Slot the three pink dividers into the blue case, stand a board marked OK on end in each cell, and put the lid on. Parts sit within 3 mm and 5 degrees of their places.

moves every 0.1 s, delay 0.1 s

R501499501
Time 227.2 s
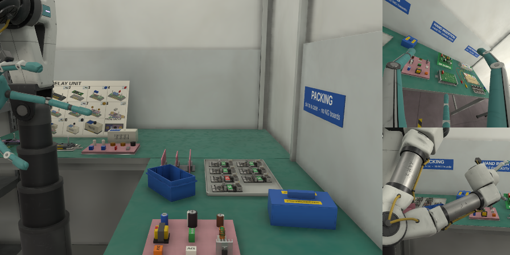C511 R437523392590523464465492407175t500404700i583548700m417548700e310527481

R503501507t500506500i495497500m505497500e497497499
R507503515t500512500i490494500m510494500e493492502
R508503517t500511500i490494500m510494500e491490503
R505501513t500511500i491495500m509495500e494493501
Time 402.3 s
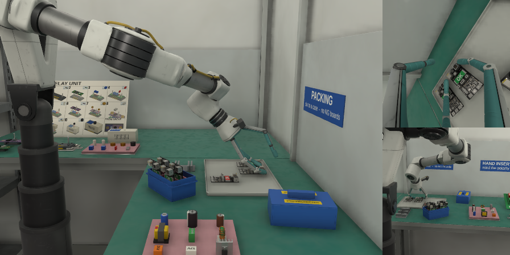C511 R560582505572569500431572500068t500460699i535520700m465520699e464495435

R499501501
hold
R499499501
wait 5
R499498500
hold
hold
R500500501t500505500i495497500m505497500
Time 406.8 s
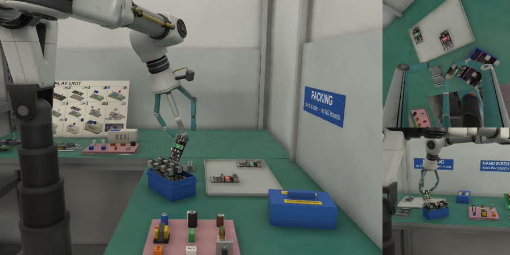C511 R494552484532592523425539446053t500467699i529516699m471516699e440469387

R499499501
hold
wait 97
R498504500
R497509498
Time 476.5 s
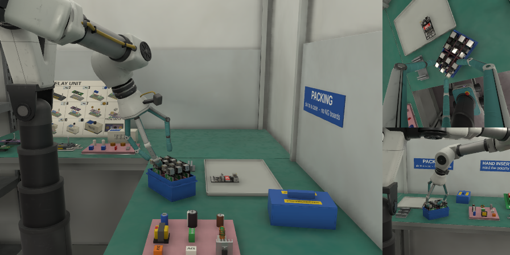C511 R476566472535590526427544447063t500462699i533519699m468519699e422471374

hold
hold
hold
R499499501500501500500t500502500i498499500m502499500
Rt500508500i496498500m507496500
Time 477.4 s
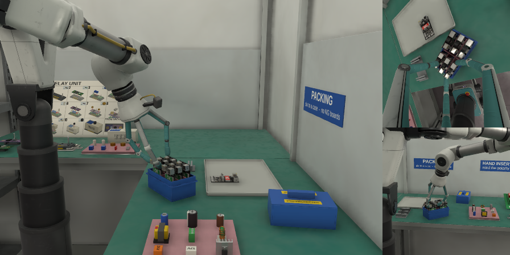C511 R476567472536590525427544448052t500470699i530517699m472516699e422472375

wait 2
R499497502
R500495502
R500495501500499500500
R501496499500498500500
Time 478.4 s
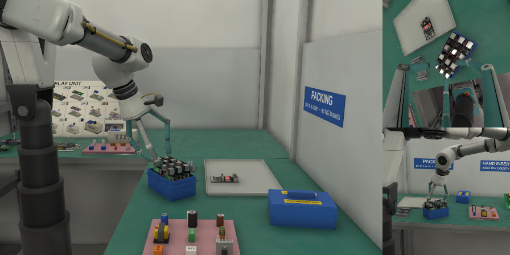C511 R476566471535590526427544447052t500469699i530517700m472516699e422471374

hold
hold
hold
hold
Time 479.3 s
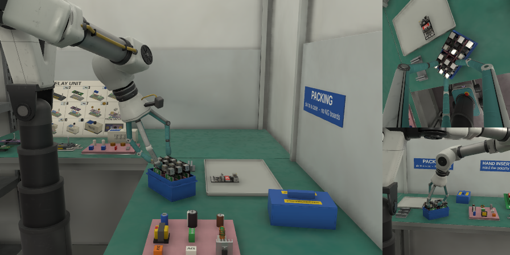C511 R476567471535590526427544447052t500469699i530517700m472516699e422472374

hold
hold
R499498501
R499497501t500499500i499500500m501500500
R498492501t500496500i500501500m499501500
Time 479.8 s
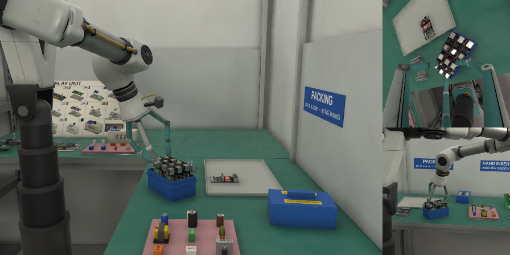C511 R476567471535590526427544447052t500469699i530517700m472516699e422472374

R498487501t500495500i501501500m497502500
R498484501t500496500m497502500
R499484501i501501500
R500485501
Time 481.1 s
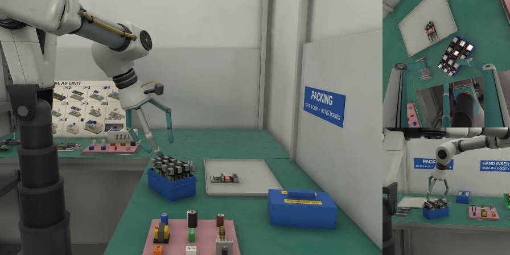C511 R477559471536590526427544447063t500462699i533519700m467519700e420469373

R549497477499513495500t500484500i514508500m485508500e505496503
R555500474499515494500t500484500i514508500m485508500e507497503
R558502473499515493500t500484500i515509500m485509500
R558502472500515493500t500484500i515509500m486509500
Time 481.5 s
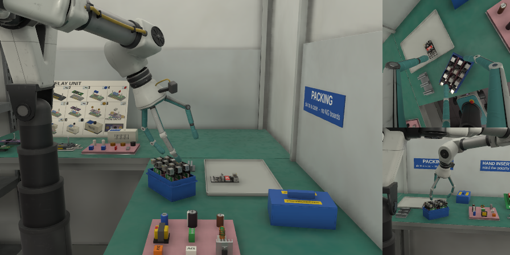C511 R493558463544588519423547458111t500438699i553530700m447530700e422468374

R558502472500515492500t500486500i513508499m487508499
R558502472501515492500t500491500
R558502472501515492500i504502500m496502500e513504508
R558502471501515492500
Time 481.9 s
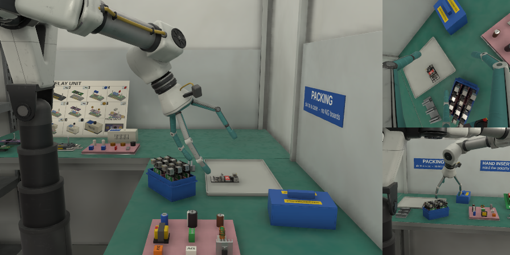C511 R514559453553584511421554472150t500419699i570541699m430541699e426470377

R558502471501514491500
R558502471501514490500
R557502471502514490500
R557502472502514490500e517510514
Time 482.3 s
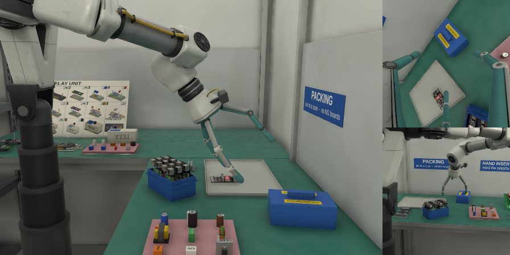C511 R535560442562578502422562486153t500418699i572541700m428541700e432472380

R556504472503513490500e519510516
R554506473503513490500
R547512476503511490500
R538515481502509491500
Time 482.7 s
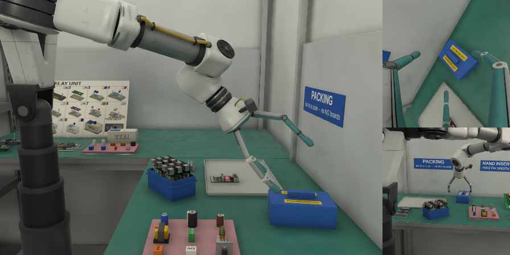C511 R555561432570571494429570501152t500418699i572541700m429541700e438475386

R524516488501506494500
R513511494501504496500
hold
hold
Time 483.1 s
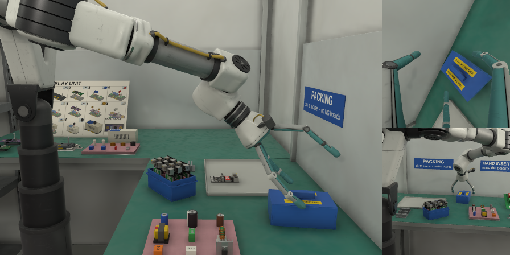C511 R566566426574566490435575508152t500418699i572541700m429541700e442480391

hold
hold
hold
R498508500t500503500i498499500m502499500
R498517500t500509500i493496500m507496500
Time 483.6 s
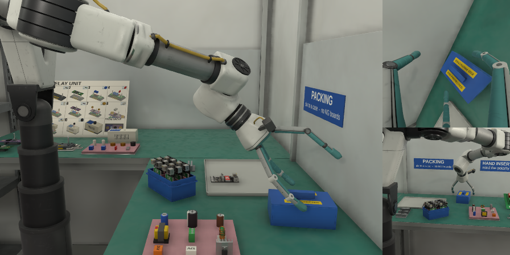C511 R567567426575565489435576509152t500418699i572541700m429541700e442481391

R498520500t500512500i490494500m510494500
R499515501t500512500i490494500m510494500
R499508501t500512500i490494500m510494500
Rt500512500i490494500m510494500
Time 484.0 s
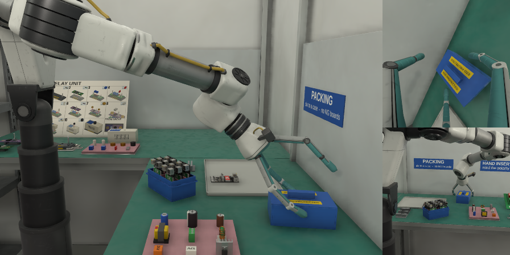C511 R566573425575565489435576509128t500431699i561535700m439535700e443484392

Rt500512500i490494500m510494500
Rt500512500i490494500m510494500
Rt500512500i490494500m510494500
Rt500511500i500501500m503498500
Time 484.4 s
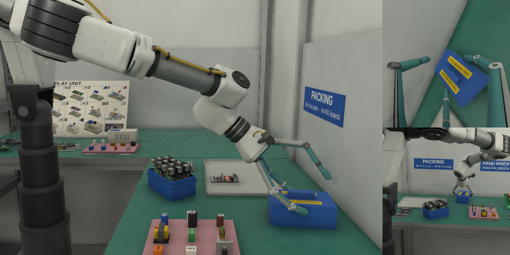C511 R566574425575565489435576509097t500447699i549528700m452528700e443485393

Rt500501500i495498500m506498500
R499496501t500502499i489495499m511495499
R499490501t500504499i484492499m515492499e501493499
R498482502
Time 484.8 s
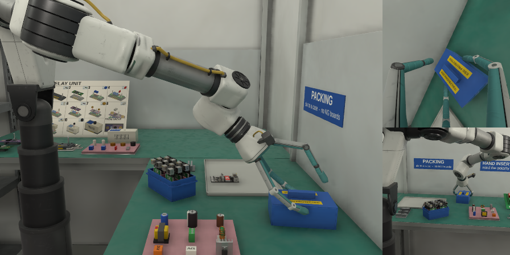C511 R566574425575565489435576509090t500455699i548526700m453526700e443485393

R492471505500502501500t500503500
R484465509500504502500
R471465517501508503500
R458471523501512503500
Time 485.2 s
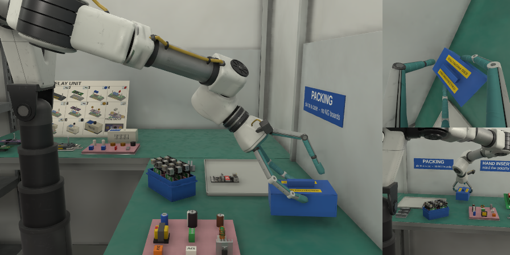C511 R565566426574566488435575510083t500460699i547523700m453522700e442481390

R449478529501515503500e497494496
R444482530501517503500e502496501
R443483531500517503500e506497505
R442484532500518503500e509501508
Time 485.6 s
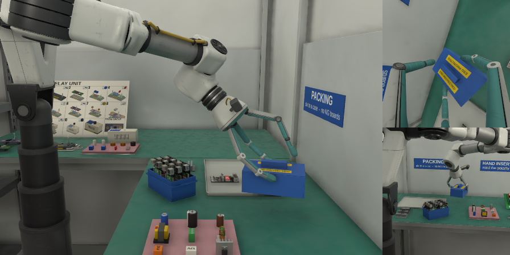C511 R549558434569569478435573521083t500460699i547523700m453522700e440478388

R441484532500518502500e512503512
R441485533500518501500e515505516
R441485533499518501500e518506519
R441485533499518500500e523502525
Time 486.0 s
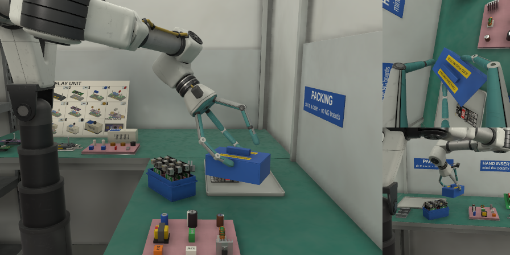C511 R529553443562570465439571535083t500460699i547523700m453522700e444478392

R441485533498518500500e530491532
R440485533498518499500e535481540
R441486533497518498500e538477548
R442489533497517498500e538473555
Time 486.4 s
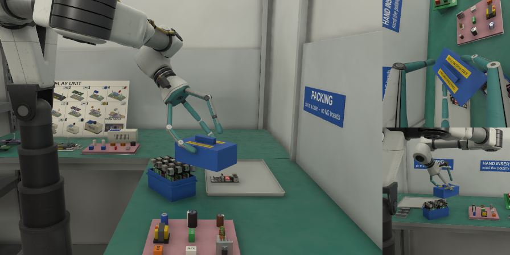C511 R508549453554570453448572546083t500460699i547523700m453522700e454477402

R448496529497516498500e535471557
R457503524497513498500e529473555
R471508515497510499500e520480541
R484509508e511488525
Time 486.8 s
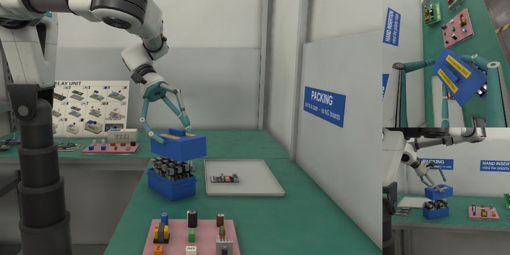C511 R490547462547566442459575552083t500460699i547523700m453522700e466468422

R493506503
hold
R498499501
hold
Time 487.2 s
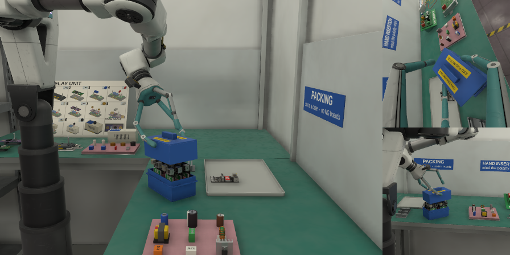C511 R486549463544565438462576553083t500460699i547523700m453522700e469465429

hold
hold
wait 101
R499500501501500500500t500497500i489498499m511499499
R499502501502500501500t500495500i491499499m509500499
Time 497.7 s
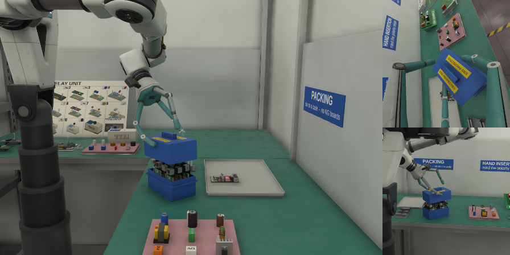C511 R486549464544565438461576553083t500460699i547523700m453522700e469465429

R499504501503500501500t500495501i493500500m507501500e498496494
R500505502503500502500t500496501i494501500m506501500
R500504502503500502500t500497500i495501500m505500500
R499505502m505500500e499496496
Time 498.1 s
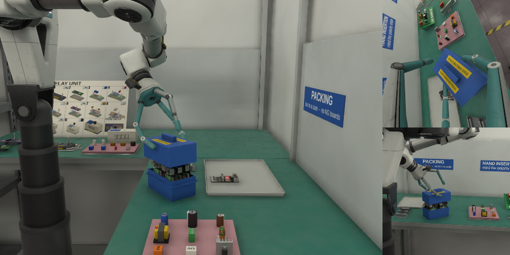C511 R486551464543568440461574555089t500454699i548525700m453524700e468464428

R499506501t500498500i496500500e500496499
R499506501m504500500e501496501
R499506502e501498501
R499505502
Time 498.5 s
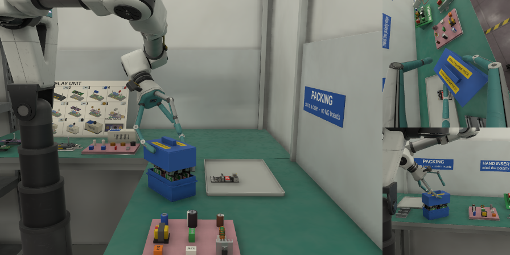C511 R486553464542569442459572556092t500452699i548526700m453526700e468463428

R500506501i496499500
R500506502
R500506502
R500506502
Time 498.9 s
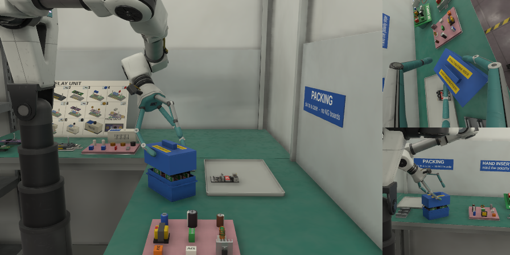C511 R486556464542569441460572556092t500452699i548527700m453526700e469464429

R500506502
R500506502t500499500
R500505502
R500505501
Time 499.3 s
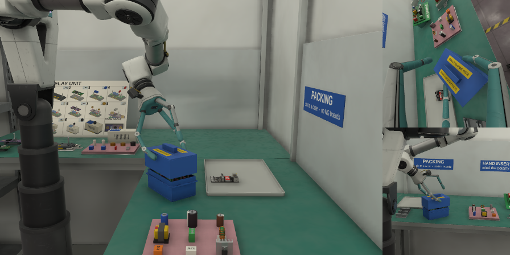C511 R487558464542569441459572556093t500451699i548527700m453526700e469466430

R499505501
R499506501
R499506502
R500506502m503500500
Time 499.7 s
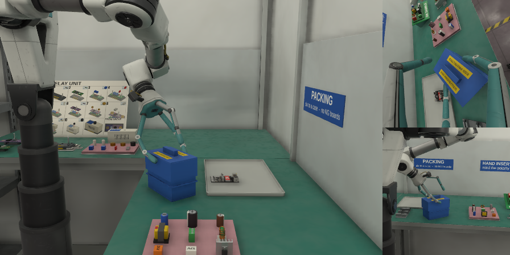C511 R487560464542569441460572556093t500451699i548527700m453526700e469467430

R501506503
R501505502
R501505502
R500505502i496500500
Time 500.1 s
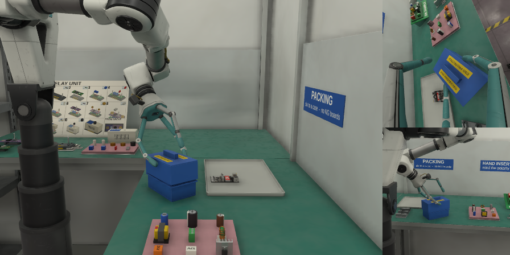C511 R487563465542569441459572556093t500451699i549526700m453526700e469469431

hold
hold
hold
hold
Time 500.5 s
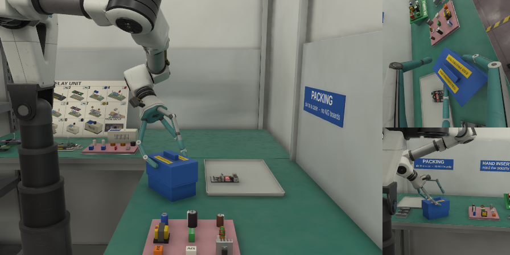C511 R487564465542569441459572556093t500451699i550525700m454526700e469470431

hold
hold
hold
hold
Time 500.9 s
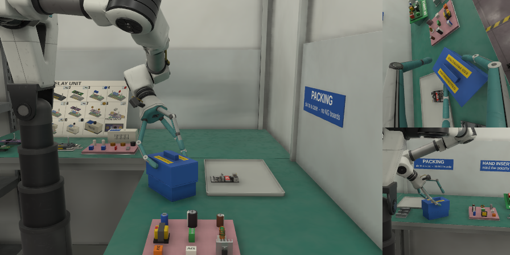C511 R487564465542569441459572556093t500451699i550525700m454526700e469470431

hold
hold
hold
hold
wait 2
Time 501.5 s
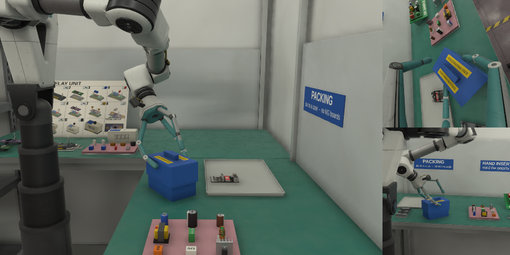C511 R487564465542569441459572556093t500451699i550525700m454526700e469470431

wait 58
R500499501t500499500i497501500
R500498502t500493500i501504500m497503500
Rt500486500i506507500m492506500
R500498502t500485500i508507500m490507500
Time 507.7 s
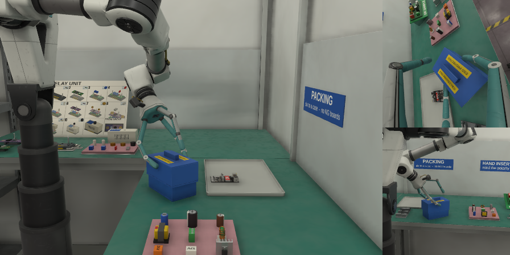C511 R488564465542569441459572556095t500448699i550526700m453526700e469470431

R500495501t500491500i506505500
R499490501i503502500
R497479503
R495469506e501480498
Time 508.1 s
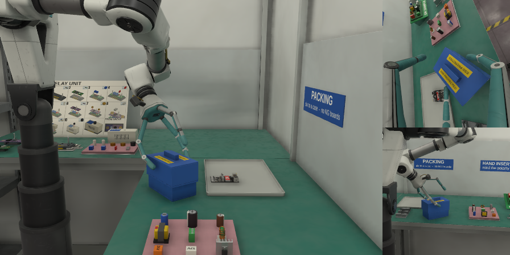C511 R488563465542569442459572556119t500434699i557533700m443533700e469469431

R491457513e505460509
R487449518
R484444522e504431530
R483446523e500429533
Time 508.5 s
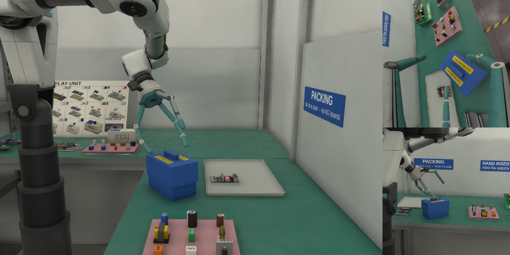C511 R486551468542569442459572556120t500434699i557533700m443533700e470459433

R486455518e496433532
R489469514e495459518
R494483507e497481505
hold
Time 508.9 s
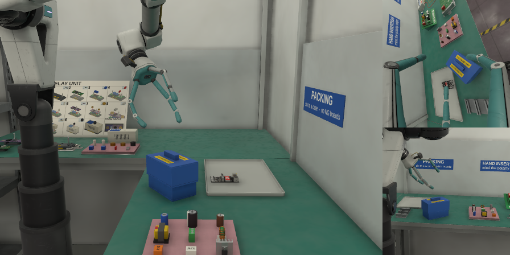C511 R481535475543569442459572556120t500434699i557533700m443533700e470438444

R499497501
hold
hold
hold
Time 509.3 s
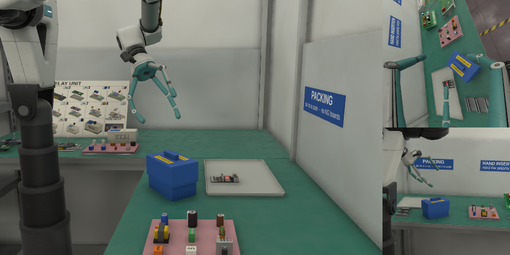C511 R480533475542569442459572556120t500434699i557533700m443533700e469437444

hold
hold
hold
hold
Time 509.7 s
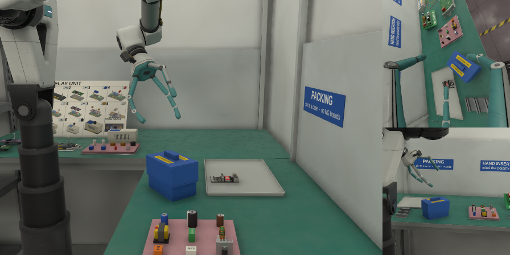C511 R480533475542569442459572556120t500434699i557533700m443533700e469437445

hold
hold
hold
hold
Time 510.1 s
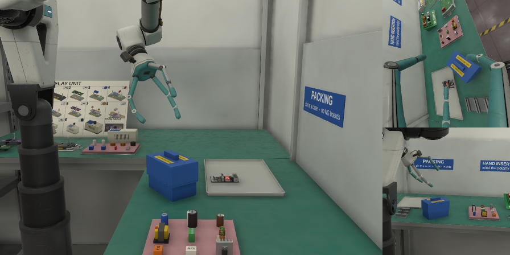C511 R480533475542569442459572556120t500434699i557533700m443533700e469437445

done
